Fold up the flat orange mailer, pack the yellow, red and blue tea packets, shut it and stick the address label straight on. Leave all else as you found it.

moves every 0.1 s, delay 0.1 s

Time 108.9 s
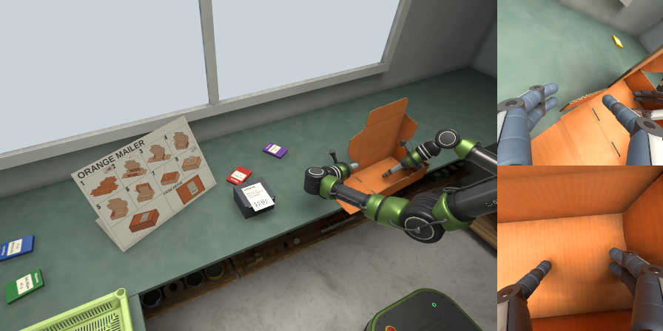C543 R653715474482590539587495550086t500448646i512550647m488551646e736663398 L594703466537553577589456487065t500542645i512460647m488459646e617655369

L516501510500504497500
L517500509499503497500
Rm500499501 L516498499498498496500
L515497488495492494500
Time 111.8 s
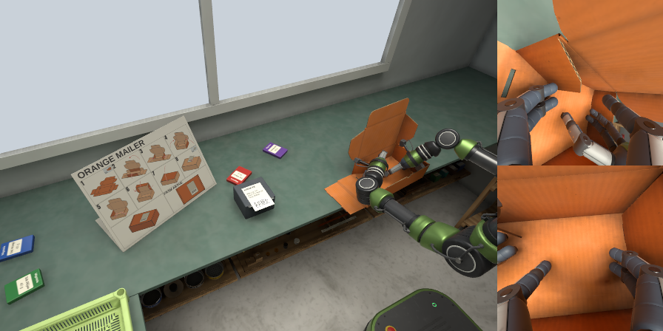C543 R653715475482590539587495550086t500448645i512550647m488551647e736663398 L629705471534555576545419538066t500542645i512459647m488460647e641664349

L478500478502507512500
L475499485503506511500
L475499490504505509500
L476499493505505509500
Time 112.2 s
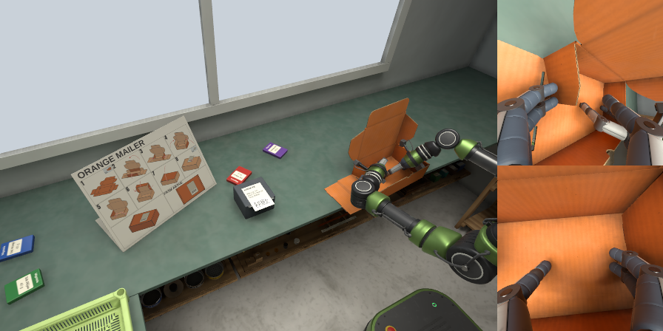C543 R653715475482590540587495550086t500448645i512550647m488551647e736663398 L623705463532558575560426532066t500542645i512459647m488460647e641664347

Rm500499501 L478500495505505508500
L484500497504504506500
L491500499
hold
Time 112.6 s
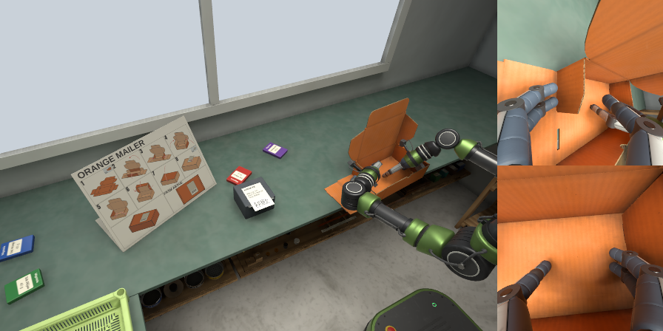C543 R653715475482590540587495550086t500448645i512550647m488551647e736663398 L616705461530557577568431524066t500542645i512459647m488460647e639664349

hold
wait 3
L500501502
hold
L500501502
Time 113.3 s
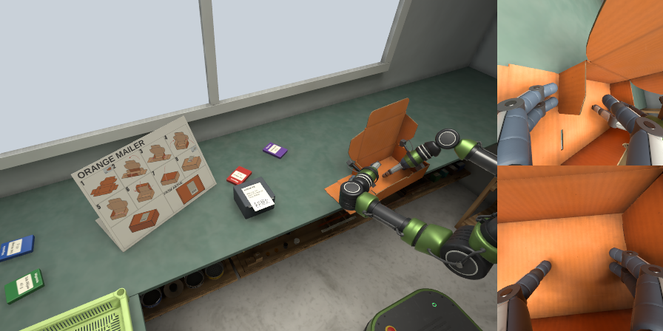C543 R653715475482590540587495550086t500448645i512550647m488551647e736663398 L615705461531556577569431523066t500542645i512459647m488460647e638664349

hold
hold
L493496482493497494500
L485491461487493487500
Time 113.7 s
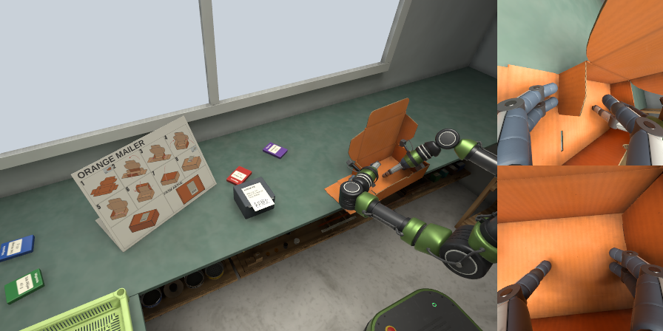C543 R653715475482590540587495550086t500448645i512550647m488551647e736663398 L615705461531557577569431523066t500542645i512459647m488460647e638664350

L481487444482490482500
Rt500500501 L481485437481489481500
L484484434481490480500
L487485433481490480500
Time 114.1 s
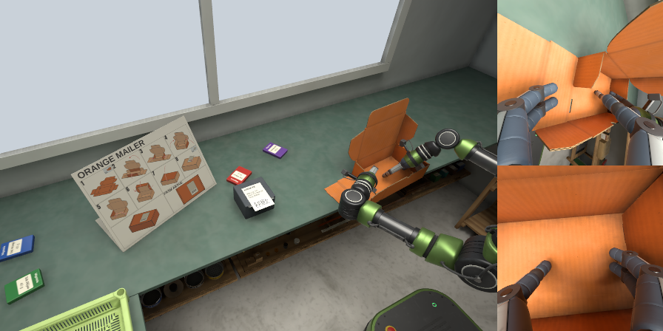C543 R653715474482590539587495550085t500448646i512550647m488551647e736663398 L608700440535565568549426546066t500542645i512459647m488460647e646665340

L496486433481490481500
L506488439481490481500
L523497467481490481500
L535506499482491482500
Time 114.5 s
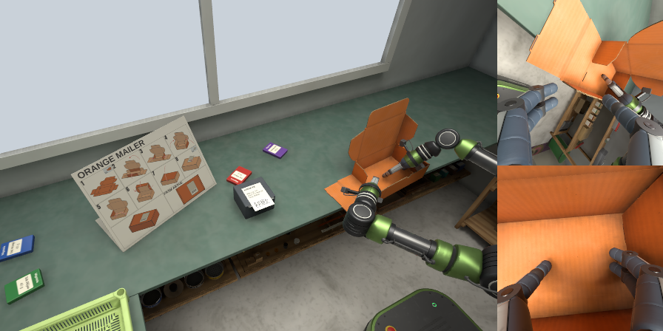C543 R653714474482590539587495550085t500448646i512550647m488551647e736663398 L608697421542569559529428563066t500542645i512459647m488460647e653664336

L536513525484492484500
L529515537486493486500
L520513535489494489500
L512510530492495492500
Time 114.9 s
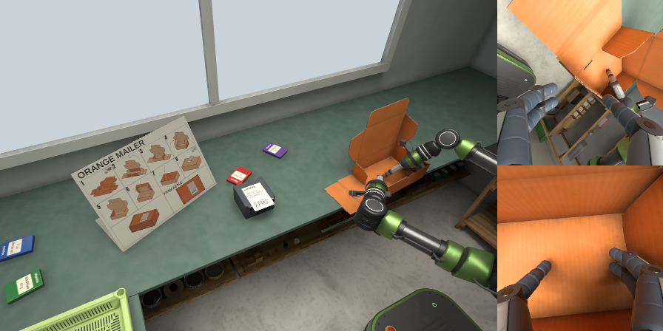C543 R653714474482590540587495550085t500448646i512550647m488551647e736663398 L619700428550570551510437577066t500542645i512459647m488460647e657664332

L501506528495497495500
L492504529
L486503532498500499500
L485503535
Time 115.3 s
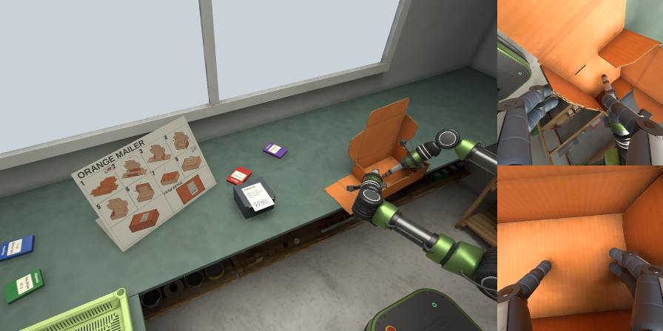C543 R653714474482590540587495550085t500448646i512550647m488551647e736663398 L620702437552570548504442581066t500542645i512459647m488460647e651664335

L487503537
L492504538501499501500
R502513500 L499505537504498502500
Rt500499500 L508505535506496502500
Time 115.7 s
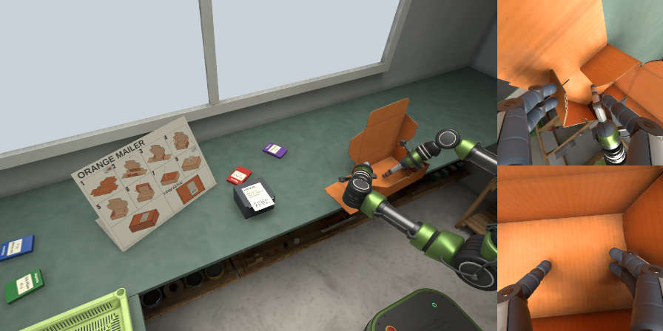C543 R653714474482590539587495550085t500448646i512550647m488551647e736663398 L616703448552571548504442581066t500542645i512458647m488459647e643664343

L517506529508496500500
L524506522509498498500
L527506514511505498500
L528504507512512499500m500502500
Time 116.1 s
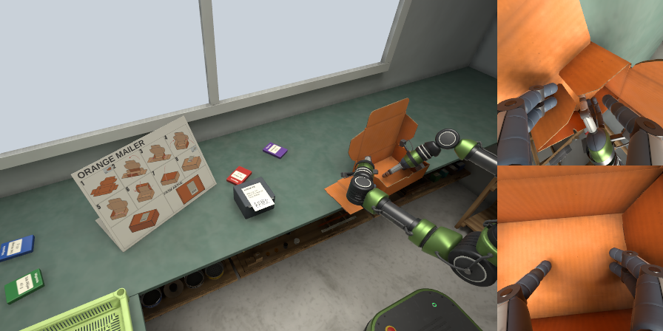C543 R653715474482590540587495550085t500448645i512550647m488551647e736663398 L621705458551566555502435576066t500542645i512459647m488458647e642664345

L526503502513517501500
L524501499513519501500
L521500497513520502500
L519500495513520502500
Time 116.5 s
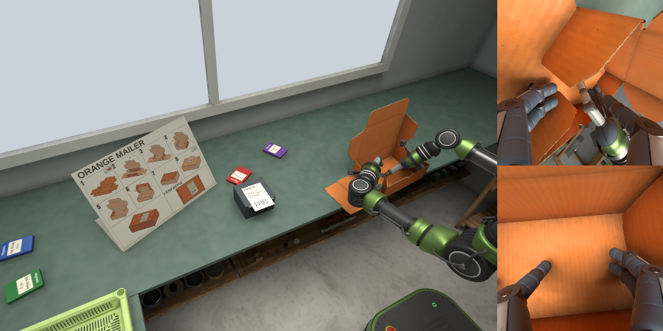C543 R653715474482590540587495550085t500448645i512550647m488551647e736663398 L630705458560559554516425564066t500542645i512459647m488459646e641664348

L518500494513519503500
L517501493512519504500
L515501492512520504500
L514500492510520504500
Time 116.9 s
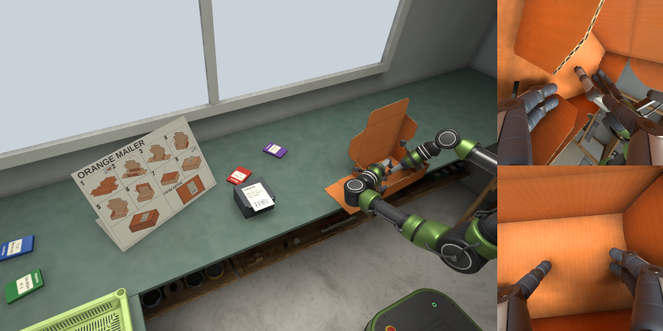C543 R653715474482590540587495550086t500448645i512550647m488551647e736663398 L636705456569554548531418548065t500542645i512459647m488460646e638663352

L510500494507514503500m500499500
hold
hold
L501502501
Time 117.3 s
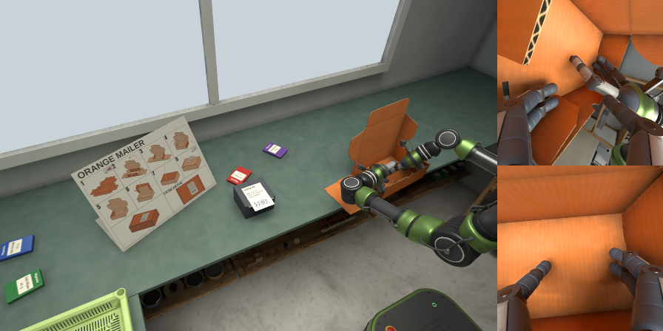C543 R653715475482590540587495550086t500448645i512550647m488551646e736664398 L639705454574553542540415535066t500543645i512459647m488460646e635662357

Rt500500501 L496502504496494499500m500498501
L491503507492487497500
L487503510488482496500t500499501
L485503510487480496500m500499500
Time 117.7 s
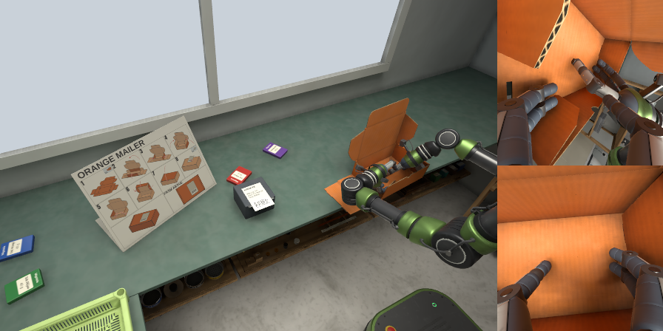C543 R653715475482590539587495550086t500448646i512550647m488551647e736664398 L637706455571553546534417544066t500542645i512459647m488459647e636663355

L483503509487479496500
L482503508487479496500
L480503506487479497500
L478503505487479498500t500500499m500500499
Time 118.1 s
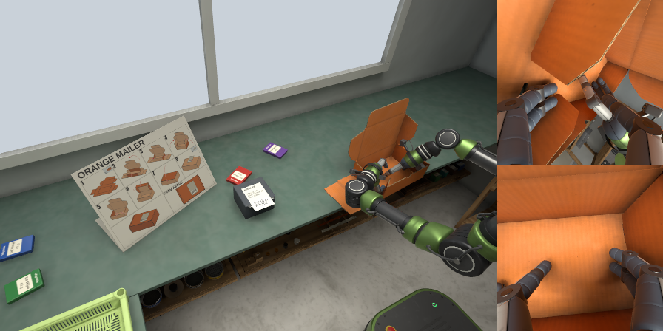C543 R653715474482590539587495550085t500448646i512550647m488551647e736664398 L631706458564557552520423560066t500542646i512459647m488458647e639664351

L475503502487479498500
Rm500498500 L474503500487480499500
L474502496489486500500
L475501492491493502500
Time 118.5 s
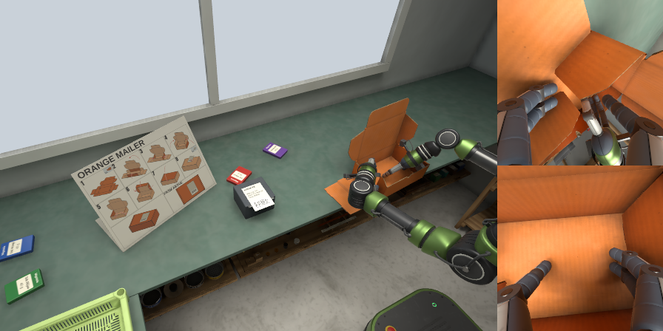C543 R653715474482590539587495550085t500448646i512550647m488551646e736664398 L623708458553564556503433574066t500542645i512459647m488459646e642664346

L478501487493499502500
Rm500498501 L482501484494503501500
L488501488
hold
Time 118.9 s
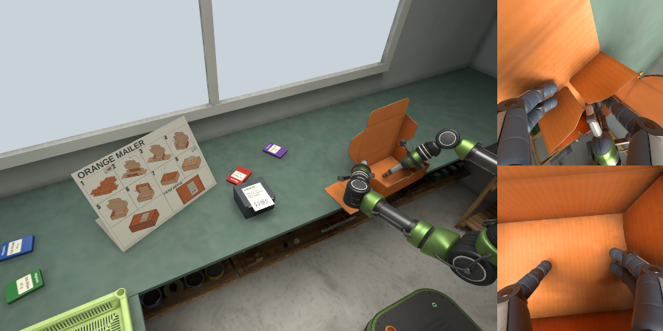C543 R653715475482590539586496550086t500448646i512550647m488551646e736664398 L616708454551569552503439579066t500542645i512459647m488459646e641664346

hold
Rm500498502
L500500500
hold
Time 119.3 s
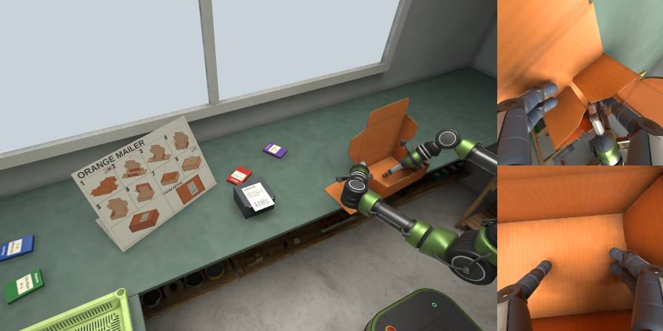C543 R653715475482590539586496550086t500448646i512550647m488551646e736664398 L615708453551570550503440580066t500542645i512459647m488459646e641664346

Rt500499500 L499488495500500501500t500509500i500492500m500492500
L499467486500500502500t500517500i500484500m500484500
Rm500498501 L495453473501499504500t500522500i500478500m500479500
L490451458503499506500
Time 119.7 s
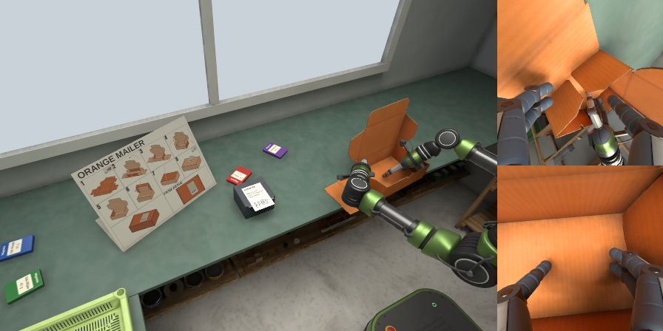C543 R653715474483590540587495550085t500448645i512550647m488551647e736663398 L615702450550570551504440580088t500553646i512448647m488448647e642664345

L483464447504498509500
L477484440506497511500
L473506439507497513500
L471525441508496515500
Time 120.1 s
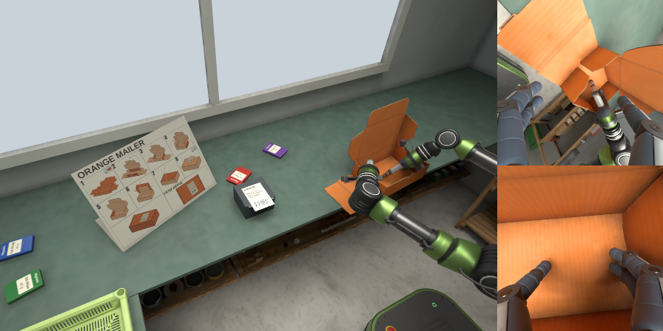C543 R653715475483590540587495550086t500448645i512550647m488551647e736663398 L609691433541572556508436576111t500565645i512436647m488437646e650664336

L471539446509495518500
L473549450510495520500
L474556455511494523500
L476560459512493525500
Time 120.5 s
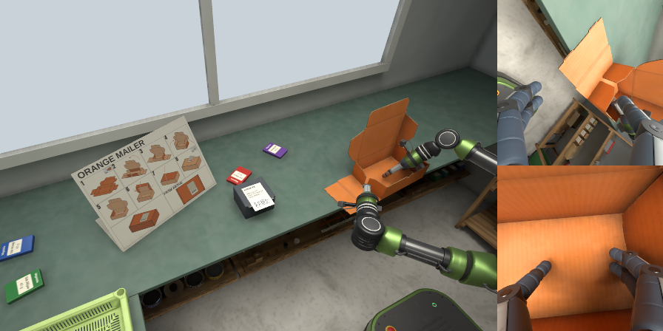C543 R653715475483590540587495550086t500448645i512550647m488551647e736663398 L599703415523572565518431570112t500565645i512436647m488437646e661663333

L479564464512493527500
L482566471513492528500
Rt500500501 L492560486514492528500
L505546507514492529500
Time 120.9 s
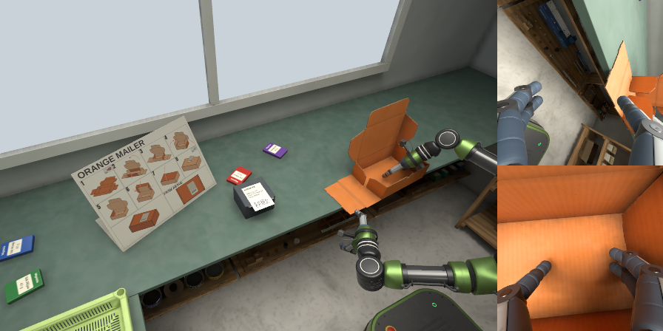C543 R653715475483590540587495550086t500448645i512550647m488551647e736663398 L592724404497564577534429561112t500565645i512436647m488437646e664663336

L512529517511493524500
L511516514506495515500
hold
hold
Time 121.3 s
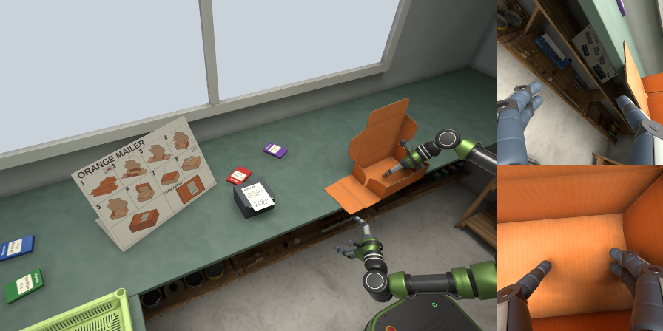C543 R653714474482590540587495550085t500448646i512550647m488551647e736663398 L594733407477552583547432556112t500565645i512436647m488436646e664663336

hold
hold
L495500509
L490500517
L486500524
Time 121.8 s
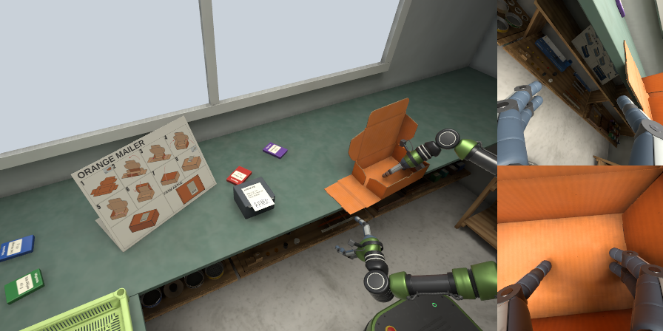C543 R653714474482590540587495550085t500448646i512550647m488551647e736663398 L594733408476551583547432556112t500565645i512436647m488436646e664663335

L486498524
L490489518498502498500
L495478512496503496500
Rm500498500 L498467509493505492500
